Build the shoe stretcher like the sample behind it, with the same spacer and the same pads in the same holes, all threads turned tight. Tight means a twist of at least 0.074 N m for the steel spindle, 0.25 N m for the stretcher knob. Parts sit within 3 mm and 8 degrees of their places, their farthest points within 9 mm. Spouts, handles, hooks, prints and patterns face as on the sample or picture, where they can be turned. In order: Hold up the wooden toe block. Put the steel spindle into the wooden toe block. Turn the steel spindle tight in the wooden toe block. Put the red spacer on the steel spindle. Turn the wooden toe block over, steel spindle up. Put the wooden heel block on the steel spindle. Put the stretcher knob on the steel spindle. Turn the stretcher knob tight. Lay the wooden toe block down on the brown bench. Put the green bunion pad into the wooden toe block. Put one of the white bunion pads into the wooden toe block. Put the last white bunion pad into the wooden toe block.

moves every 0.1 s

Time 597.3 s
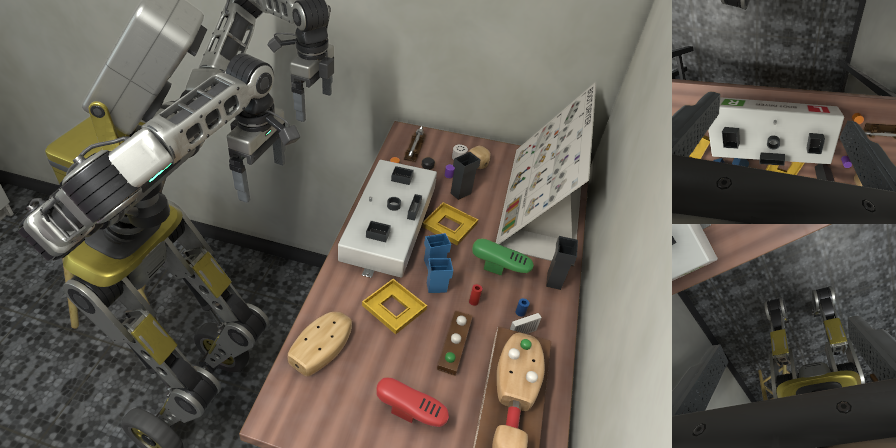C545 R466676459500600500453500412110e418635408 L488684534500600499547501588110e448645593

hold
hold
R500501500e500498499 L500501500e501499501
Re501496498 Le501497502
Re502493497 Le502495503
Re502491496 Le503494503
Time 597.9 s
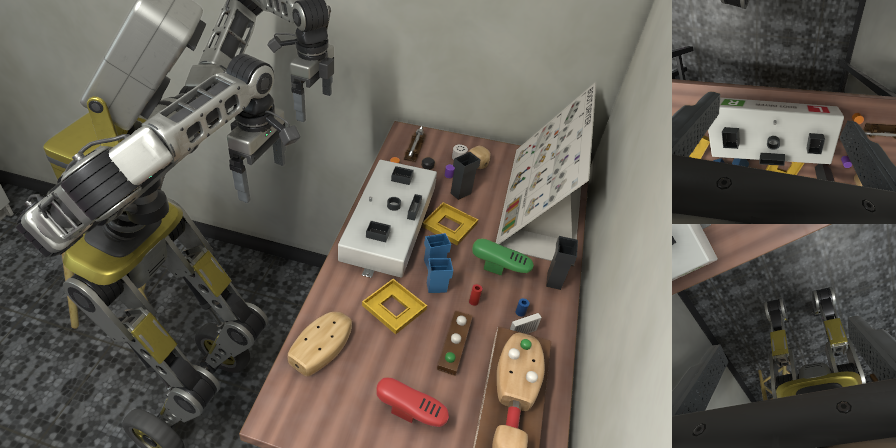C545 R466676459499600500453500412110e418633407 L488684534500600499547500588110e449644594

Re502490496 Le503493504
Re502489496 Le503493504
Re503488496 Le504491504
Re503486495 Le504491504
Re503486496 Le504490504
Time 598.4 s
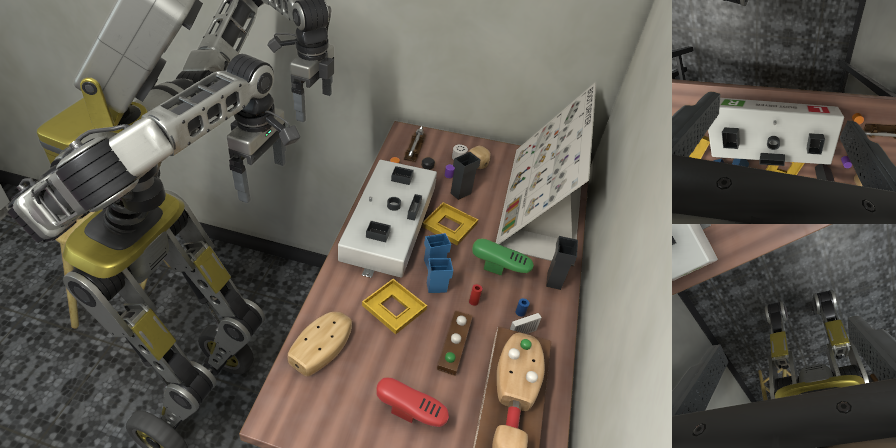C545 R466676459500600500453500412110e419626405 L488685534500600500547500588110e451639596

Re504487496 Le504491504
Re504487496 Le504491504
Re503486497 Le504490503
Re503486497 Le504490503
Re504487497 Le504490503
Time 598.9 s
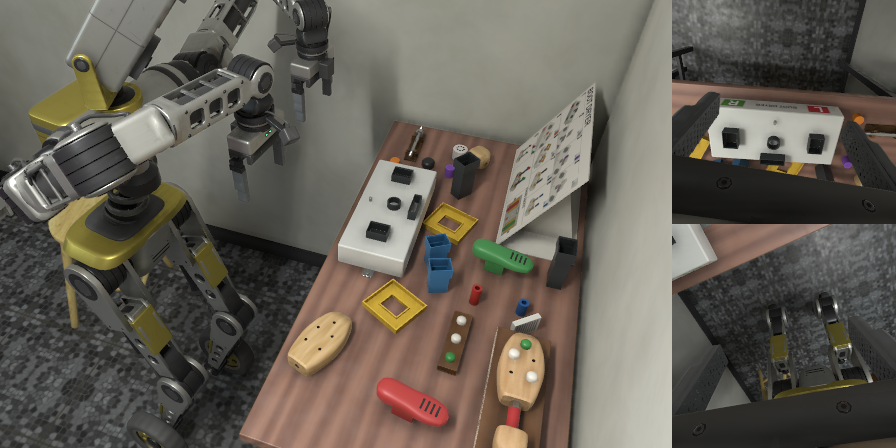C545 R466676459499600500453500412110e421619403 L488685534500600499547501588110e453634598

Re504487497 Le503489503
Re503489498 Le502491502
R500499501e502492499 L500499500e502493501
Re502494499 Le501494501
R500499500
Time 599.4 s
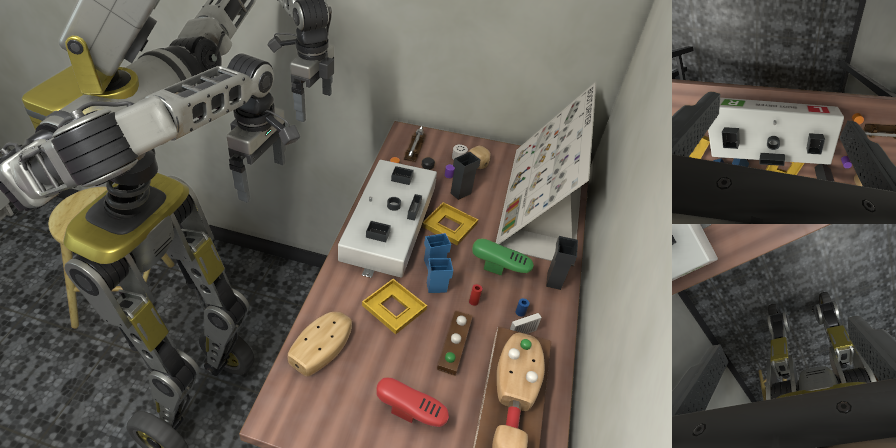C545 R466676460499600500452500412110e423614402 L488684534500600500547501588110e454629599

hold
hold
hold
L506508491493504501500
L512519481486507501500
L519528473482510500500
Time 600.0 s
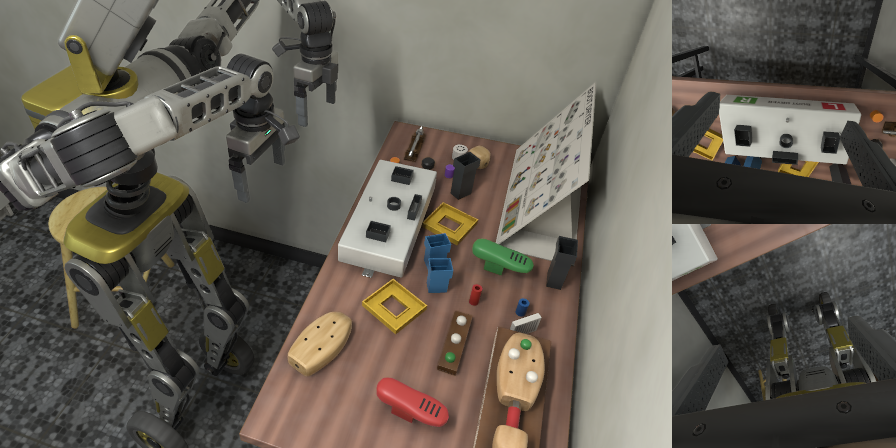C545 R466676459500600500453500412110e423613402 L490689530499599489551510585110e457635600

L522532468482512498500
L520532466485511496500e522563494
L518531466489509495500e522570487
L518530466493506496500e522572475
L519526463497505496500e524564465
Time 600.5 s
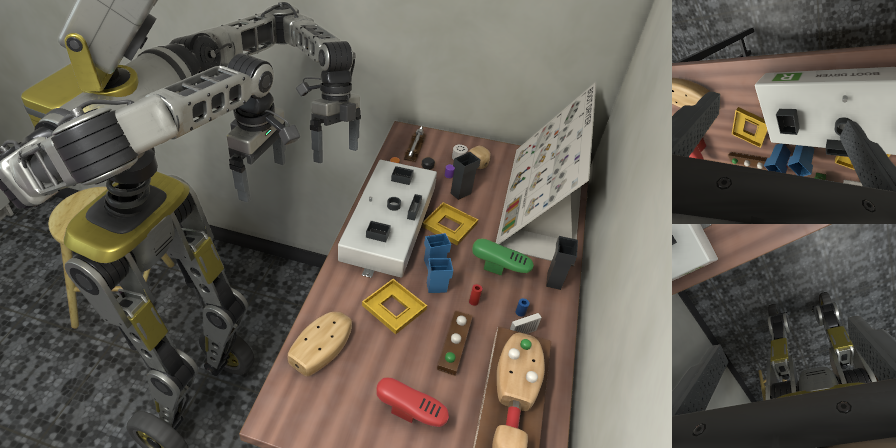C545 R466676460500600500453500412110e423613402 L501706512500594465567526570110e468668594

L517522466500503498500
L513516472502502498500
L508510483
L503504493
L501501499500501500500
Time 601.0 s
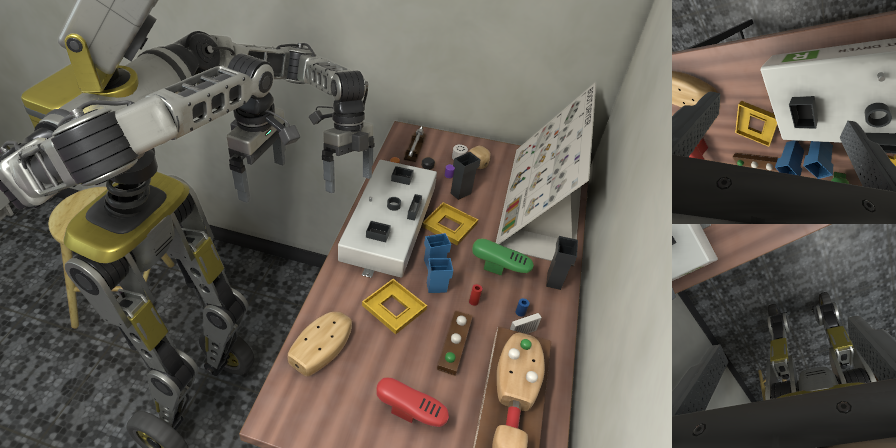C545 R466676459499600500453500412110e423613402 L507714500501594467570523567110e476684580

hold
L500499501500500500500
hold
L500500500 B500500504
B500500513
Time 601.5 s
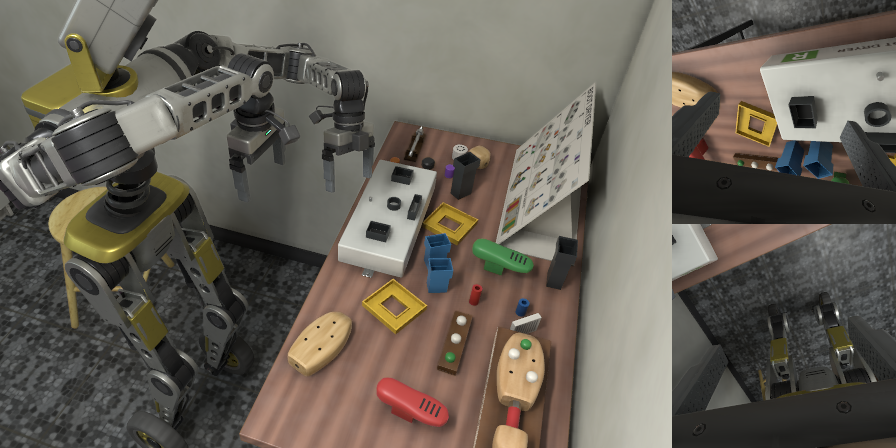C545 R466676460499600500453500412110e424613402 L507713501501594467570523567110e476684580

B500500525
R500500501 L500500501 B500500537
B500500548
R500500501 L499500501 B500500558
L499500501 B500500566
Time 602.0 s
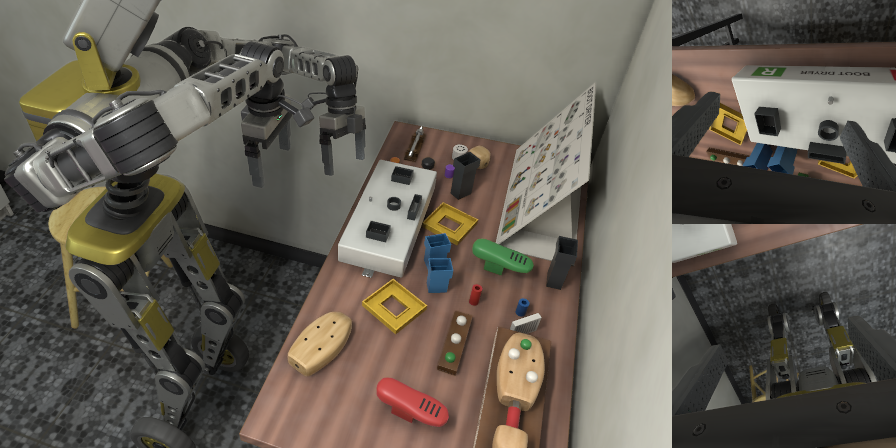C545 R470676472499600500467500406110e437613409 L505714519506594467559523577110e461683593

R500500501500499500500 B500500571
L500500501 B500500574
B500500576
B500500575
B500500571
